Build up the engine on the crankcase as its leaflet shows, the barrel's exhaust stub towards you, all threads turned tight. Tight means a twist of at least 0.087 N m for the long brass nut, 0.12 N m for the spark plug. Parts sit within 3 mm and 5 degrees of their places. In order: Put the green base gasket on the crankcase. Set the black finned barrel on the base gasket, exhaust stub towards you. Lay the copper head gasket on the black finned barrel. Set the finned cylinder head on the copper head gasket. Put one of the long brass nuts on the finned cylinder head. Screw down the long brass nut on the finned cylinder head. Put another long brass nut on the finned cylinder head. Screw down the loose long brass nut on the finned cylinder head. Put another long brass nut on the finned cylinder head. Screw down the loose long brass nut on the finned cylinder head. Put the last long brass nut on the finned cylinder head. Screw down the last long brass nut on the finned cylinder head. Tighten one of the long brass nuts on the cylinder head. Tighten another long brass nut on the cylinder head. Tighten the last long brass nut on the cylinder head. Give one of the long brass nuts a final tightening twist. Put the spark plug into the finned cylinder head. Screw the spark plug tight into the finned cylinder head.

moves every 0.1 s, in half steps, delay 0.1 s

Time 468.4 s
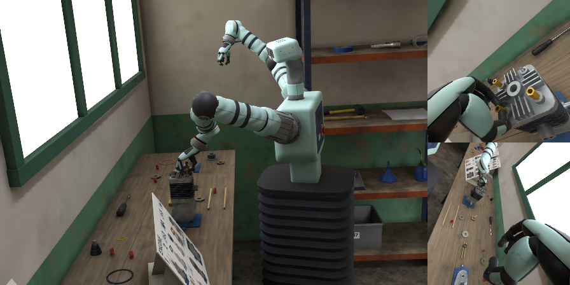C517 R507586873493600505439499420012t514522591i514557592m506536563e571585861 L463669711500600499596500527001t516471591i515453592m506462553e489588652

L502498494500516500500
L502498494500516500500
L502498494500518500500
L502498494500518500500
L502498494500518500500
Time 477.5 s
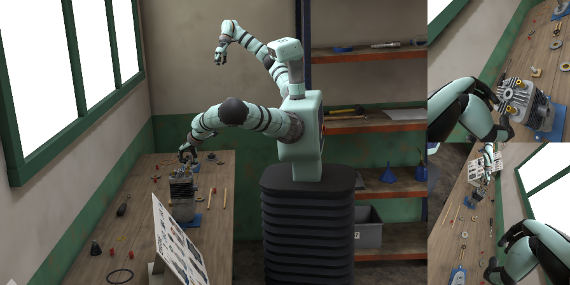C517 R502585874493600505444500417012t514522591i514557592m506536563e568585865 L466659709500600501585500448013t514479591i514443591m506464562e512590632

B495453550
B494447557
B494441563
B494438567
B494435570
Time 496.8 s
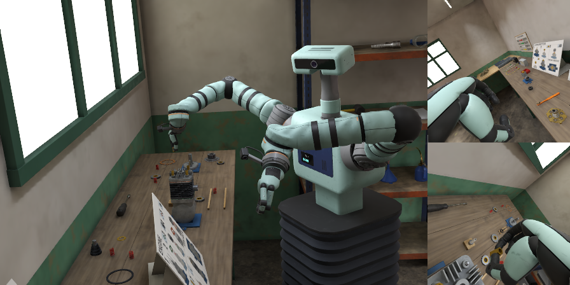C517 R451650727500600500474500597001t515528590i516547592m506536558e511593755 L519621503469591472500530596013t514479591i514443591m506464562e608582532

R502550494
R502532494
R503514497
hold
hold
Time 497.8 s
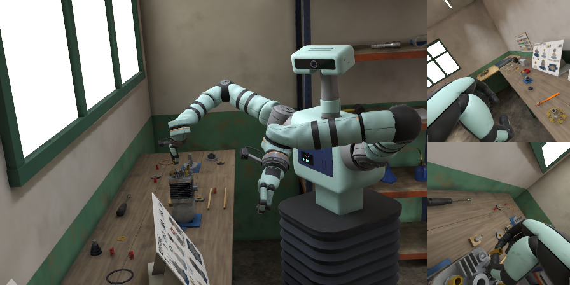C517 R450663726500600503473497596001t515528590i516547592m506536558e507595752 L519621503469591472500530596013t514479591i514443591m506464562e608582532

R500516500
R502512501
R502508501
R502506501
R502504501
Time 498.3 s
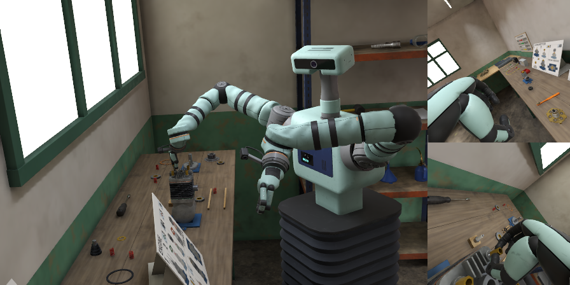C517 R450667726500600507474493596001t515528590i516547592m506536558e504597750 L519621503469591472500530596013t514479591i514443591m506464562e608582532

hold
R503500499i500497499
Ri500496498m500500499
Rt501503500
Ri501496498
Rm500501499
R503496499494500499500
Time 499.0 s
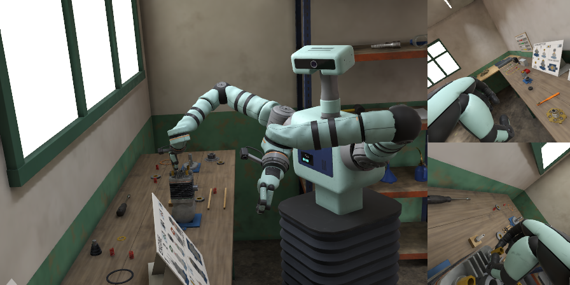C517 R450668726500600507474493596001t515528590i515547592m506536558e504597750 L519621503469591472500530596013t514479591i514443591m506464562e608582532

R503494499487506501500
R503494499488540502500t500502499
R503496499496578500500t500501499i500496498
R502496496500594500500i500497499m500500501
R502496496502598501500i500498499m500499502
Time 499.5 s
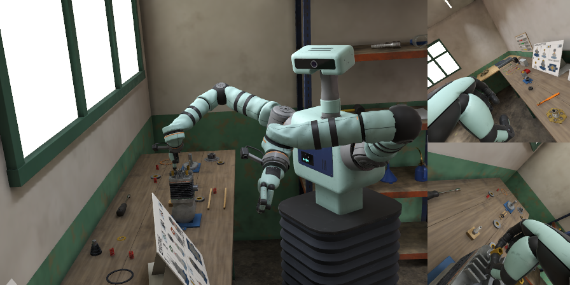C517 R450668726500600500505500600002t515528591i516547592m506537557e501598747 L520621503469591472500530595013t514479591i514443591m506464562e608582532

R501496498502598501500
R503498499500598500500m500500502
R503498499500598500500
R500496500500598500500
R500498500499598502500t500503499i501496498
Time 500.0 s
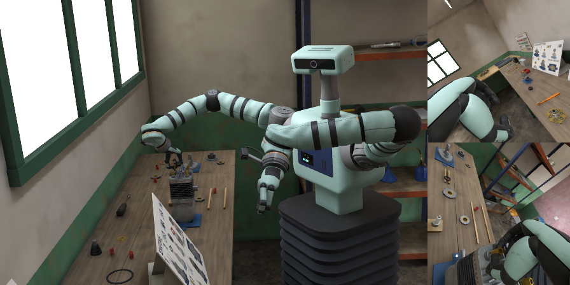C517 R450668725500600500584500554002t515528591i515548592m506537559e494603739 L519621503469591472500530596013t514479591i514443591m506464562e608582532

R502498501501596503500m500500499
R501498503500596500500i501495497m500500498
R499498502500598500500
R501498503499598502500
R500498504499596502500m500500499
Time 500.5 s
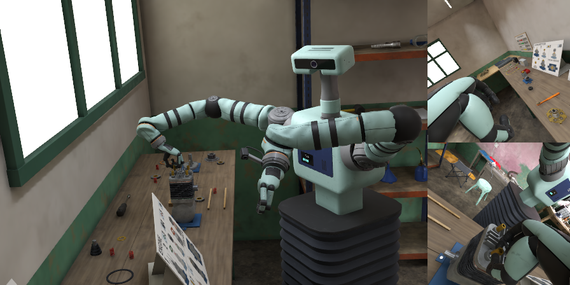C517 R449668725501600500593500463002t514528591i515548592m506537558e495610744 L519621503469591472500530596013t514479591i514443591m506464562e608582532

R500498504499596502500t501503499i501494498m500500498
R502498505499598502500t501504499i501494497e556480557
R502498505499600502500m500500498
R502498505499598502500
R504498506498598504500t500502499
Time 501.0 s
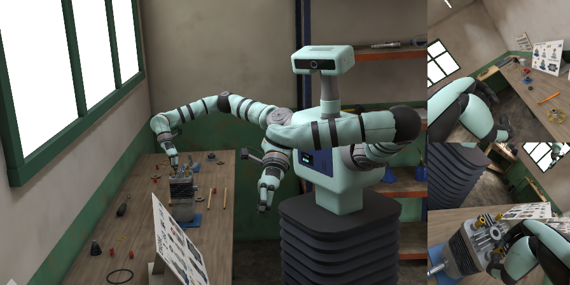C517 R449668725501600501525500403001t515529591i515548592m506537556e509608759 L519621502469591472500530596013t514479591i514443591m506464562e608582532

R504496506498592504500
R505492504499556502500i501495497
R505490504499518502500m500500501
R503492503t500501499
hold
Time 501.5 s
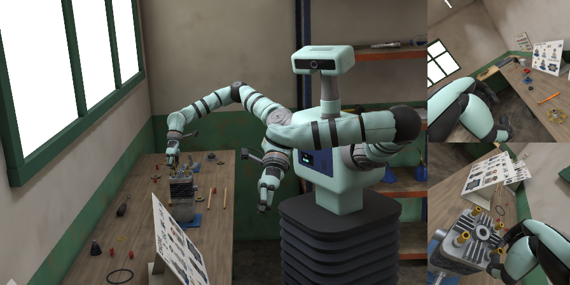C517 R449667725501600500463500407001t515529591i515549593m506537555e522600766 L519621502469591472500530596013t514479591i514443591m506464562e608582532

Rt500501500m500500501
Ri501494497
Ri501495498
R506498502502494501500i500498499
R506500502501490503500t500499500i500501500m500500499
R504498502499488502500t500498500i500501500
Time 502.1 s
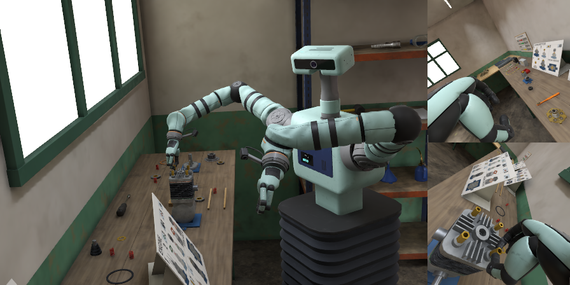C517 R449667725500600500465500406002t515529591i515549593m506537556e521600765 L519621503469591472500530596013t514479591i514443591m506464562e608582532

R504498502500488500500t500497500i500502500
R502498501502488501500t500497499i500502499
R502498501502480501500t500494501i499507499m500500501
R503496499500446500500t500495500i499508499m500500504
R503496499500410500500t500497500i499506499m499500505
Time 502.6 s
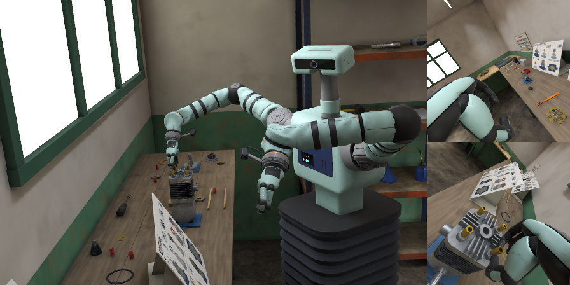C517 R449667726500600500483500402009t514524591i515554592m506537556e519602765 L519621503469591472500530596013t514479591i514443591m506464562e608582532

R502498496500394500500i500501499m499500505
R502498496501392498500e426532440
R502498496501392498500m500500502
R504496495503392499500
R506496496503390499500
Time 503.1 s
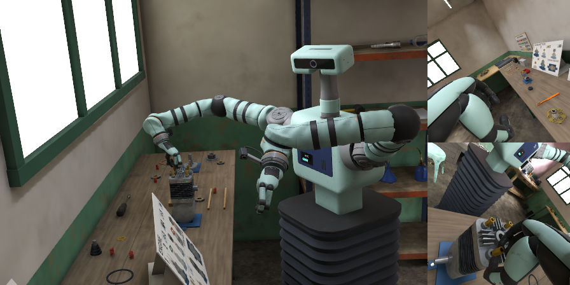C517 R449668726500600499574499432012t514522590i514557591m505537562e502611752 L519621503469591472500530595013t514479591i514443591m506464562e608582532

R506494496502390501500
R505494498502392501500
R504496500503390499500
R504496500503390499500
R504496500502390501500
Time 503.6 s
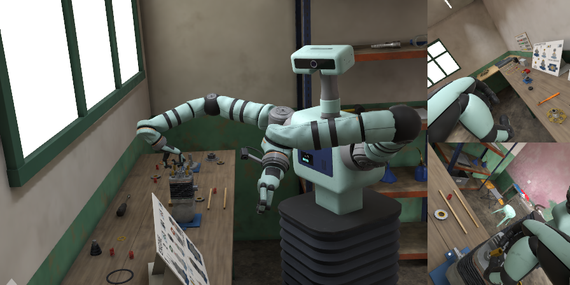C517 R450667725500600499596500530012t514522590i514557591m505537562e494606740 L519621503469591472500530596013t514479591i514443591m506464562e608582532

R504496502502392501500
R504496502502392501500
R504496502500392500500
R502496501501394498500t500502500i500498500
R502496501501394498500t500504500i500495500
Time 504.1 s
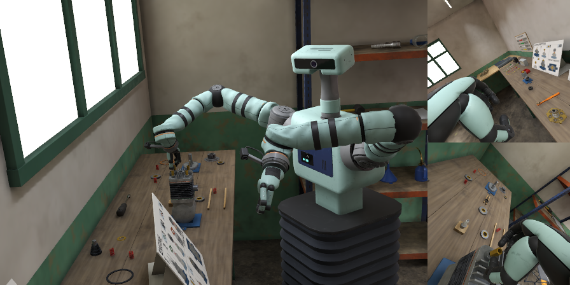C517 R450667725500600500521500598012t514522590i514557591m505537562e499599744 L519621503469591472500530596013t514479591i514443591m506464562e608582532

R502496501500394500500t500504500
R501498503499394502500i500495500
R503498503497402501500t500502500i500495500
R504498502498440499500
R502498501500480500500t500502500i500497500
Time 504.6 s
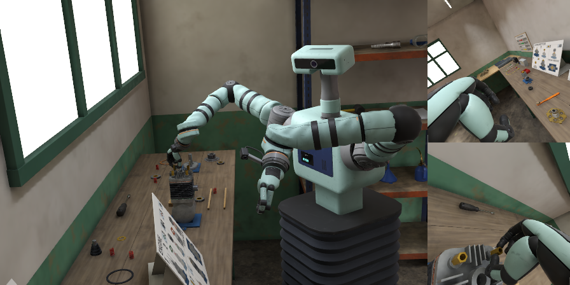C517 R450667726500600500432500573005t515527590i515551592m505537562e513598759 L519621503469591472500530596013t514479591i514443591m506464562e608582532

R500500500t500502500i500500499
R500500500498510499500t500502500
R503498499497548501500t500499500i500499500
R504496500499588502500t501502498i501495498
R503498499500606500500t501506496i502491496m500500497e434496435
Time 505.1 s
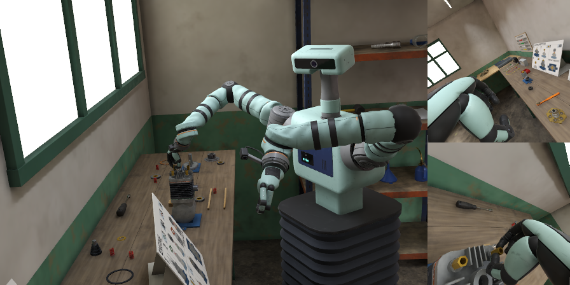C517 R450668726500600499448500586003t514528591i515550592m505537562e512598758 L519621503469591472500530596013t514479591i514443591m506464562e608582532

R503498499502610501500t501510495i502489494
R503496497502610501500
R503496497500610500500t501510495i502490494m500500497
R501496498500610500500i502489494
R500498500500610500500t501510495m500500497
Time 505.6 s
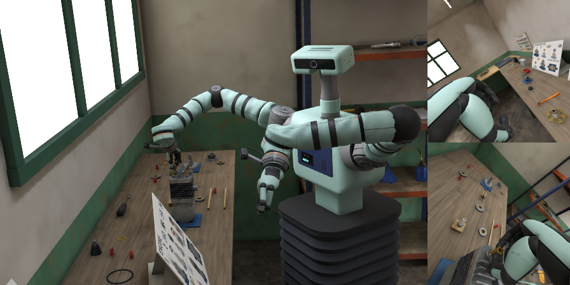C517 R450668725500600500548500588001t515529590i517548591m505537558e498599744 L519621503469591472500530596013t514479591i514443591m506464562e608582532

R500498500500610500500m500500497
R499498502500610500500
R499498502500610500500t503509496i497491495m500500498
R499498502500610500500t504508496i497492495m500501498
R502498501499608502500t503507497
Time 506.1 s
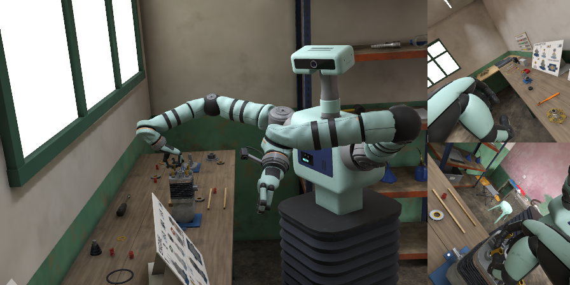C517 R449668725500600500600500501000t513530590i518548592m505537554e493607739 L519621503469591472500530596013t514479591i514443591m506464562e608582532

R502498501501608503500t503505498i499493496
R501498503500610500500
R500498504497608501500i500494497m500500499
R502498505499610502500
R502498505499610502500t501505498
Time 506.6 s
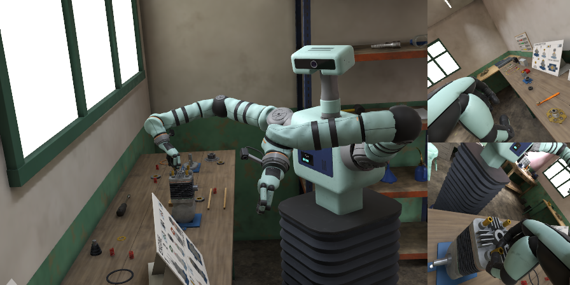C517 R449668725500600501552501415001t516529590i515548591m505538553e502612753 L519621502469591472500530596013t514479591i514443591m506464562e608582532

R502496505497610501500
R502496505497602501500
R503496503497564503500
hold
R504496502500504500500t500504498
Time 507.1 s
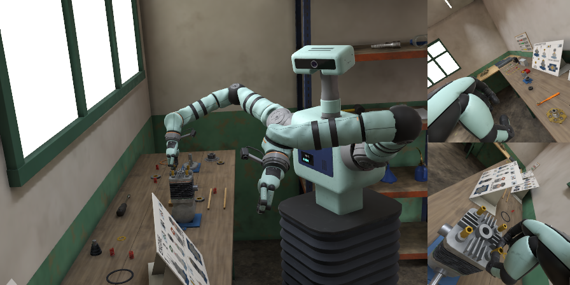C517 R449668725500600500475500403001t516530590i515548592m505538552e519602765 L520621503469591472500530596013t514479591i514443591m506464562e608582532

hold
hold
R503496503499494502500t500503499i501495498
R503496503499490502500t500501499i500498499
R504494502500490500500t500499500i500501500
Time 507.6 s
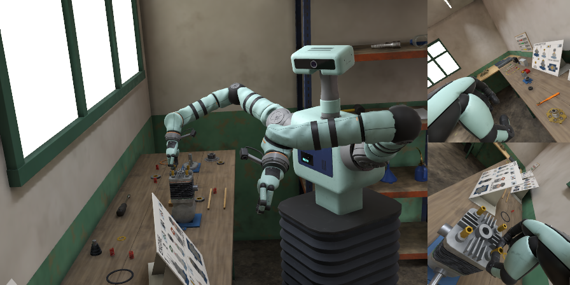C517 R449668725500600500477500403001t516530590i515549592m505538552e519602765 L519621503469591472500530596013t514479591i514443591m506464562e608582532

R504494502500488500500t500498500
R502496501500488500500t500497500i500502499
R502496501500482500500t500497500i500502499
R503496499500450500500t499494501i499506499m500500502
R503498499500414500500i499507499m500499505e441538464
